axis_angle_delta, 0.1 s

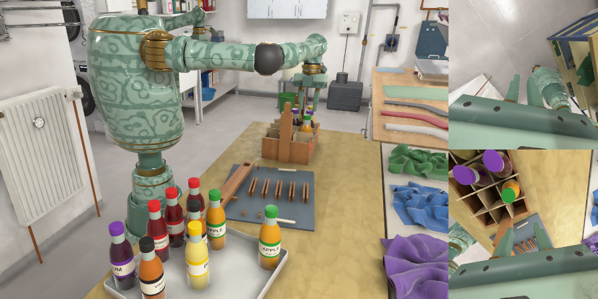R 540 -317 1080, -10 -11 -99, 60 -80 3, 40. L 414 494 1160, 0 0 -100, 3 -100 0, 16. Base. Camera -180 -1239 1440, 35 84 -42, 92 -39 -2

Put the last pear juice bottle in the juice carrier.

right position: -3.7 -4.3 0.0; rotation: 0.18 -0.32 -0.93 4.3; gripper: 4.7
left position: 0.0 0.0 0.0
base: 0.0 0.0 0.0
